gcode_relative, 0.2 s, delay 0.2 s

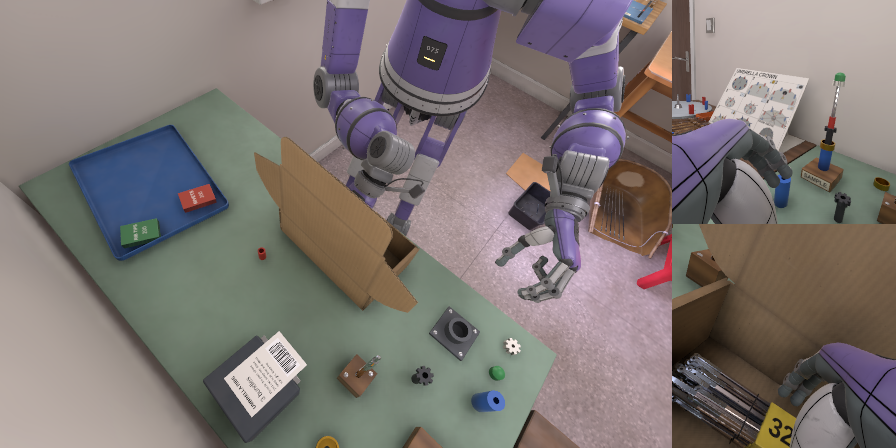R 395 8 40, 0 0 -100, 95 -30 0, 72, tips 15 3 125, 24 90 126, 6 90 126, -10 41 62. L 379 320 174, 58 -41 -71, -74 -63 -24, 54, tips 15 -12 124, 24 -81 125, 7 -81 126, -10 -40 66. Base. Camera 754 92 686, -51 -16 -85, -46 88 11

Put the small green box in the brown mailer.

T1 G91 G1 X0.0 Y0.0 Z0.0 A0.0 B0.0 C0.0 S86.3
